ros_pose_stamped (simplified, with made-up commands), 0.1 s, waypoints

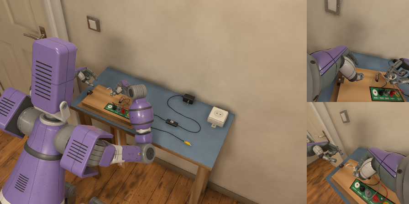R 500 -4 135, -25 67 -70, 94 35 0, 1, tips 16 35 124, 16 58 126, 7 45 63, -10 43 56. L 511 128 145, 21 -74 -64, -96 -27 0, 20, tips 15 -22 124, 15 -71 125, 7 -43 74, -10 -40 66. Base. Camera -382 -677 1202, 62 31 -72, 47 -88 3
right_pose: {position: {x: 0.5004, y: -0.0039, z: 0.1349}, orientation: {x: -0.525, y: -0.758, z: -0.219, w: 0.319}}
right_gripper: {position: 0.0009}
right_thumb: {thumb_x: 0.0158, thumb_y: 0.0354, thumb_z: 0.1244}
right_index: {index_x: 0.0156, index_y: 0.0578, index_z: 0.1265}
right_middle: {middle_x: 0.0068, middle_y: 0.0446, middle_z: 0.0629}
right_ring: {ring_x: -0.0102, ring_y: 0.0429, ring_z: 0.0558}
left_pose: {position: {x: 0.5106, y: 0.1282, z: 0.1452}, orientation: {x: 0.722, y: -0.548, z: 0.337, w: 0.255}}
left_gripper: {position: 0.0201}
left_thumb: {thumb_x: 0.0148, thumb_y: -0.0223, thumb_z: 0.1241}
left_index: {index_x: 0.0151, index_y: -0.0714, index_z: 0.1250}
left_middle: {middle_x: 0.0067, middle_y: -0.0433, middle_z: 0.0741}
left_ring: {ring_x: -0.0100, ring_y: -0.0405, ring_z: 0.0657}
base: {forward: 0.0000, left: 0.0000, turn_left: 0.000}

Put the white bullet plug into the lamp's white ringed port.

right_pose: {position: {x: 0.4863, y: 0.0034, z: 0.0998}, orientation: {x: -0.516, y: -0.753, z: -0.229, w: 0.338}}
right_gripper: {position: 0.0004}
right_thumb: {thumb_x: 0.0172, thumb_y: 0.0436, thumb_z: 0.1222}
right_index: {index_x: 0.0164, index_y: 0.0489, index_z: 0.1239}
right_middle: {middle_x: 0.0068, middle_y: 0.0446, middle_z: 0.0638}
right_ring: {ring_x: -0.0102, ring_y: 0.0420, ring_z: 0.0562}
left_pose: {position: {x: 0.5101, y: 0.1282, z: 0.1451}, orientation: {x: 0.722, y: -0.550, z: 0.334, w: 0.254}}
left_gripper: {position: 0.0198}
left_thumb: {thumb_x: 0.0151, thumb_y: -0.0231, thumb_z: 0.1241}
left_index: {index_x: 0.0143, index_y: -0.0718, index_z: 0.1250}
left_middle: {middle_x: 0.0066, middle_y: -0.0434, middle_z: 0.0743}
left_ring: {ring_x: -0.0100, ring_y: -0.0403, ring_z: 0.0654}
base: {forward: -0.0002, left: -0.0001, turn_left: 0.000}
